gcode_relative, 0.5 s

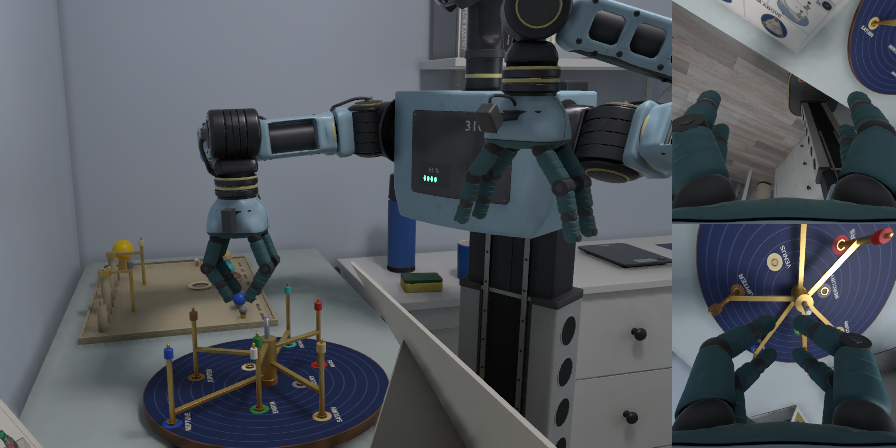R 483 -107 167, -1 3 -100, -60 80 3, 15, tips 19 -15 131, 19 16 131, -19 16 131, -19 -15 131. L 371 264 306, 0 0 -100, 0 -100 0, 112, tips 19 66 131, 19 -66 131, -19 -66 131, -19 66 131. Base. Camera 1007 615 448, -69 -70 -21, -71 70 0

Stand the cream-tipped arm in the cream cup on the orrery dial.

T1 G91 G1 X-30.8 Y-139.3 Z-5.6 A-0.3 B-0.1 C-15.3 S15.0
T2 G91 G1 X-0.1 Y-1.3 Z0.3
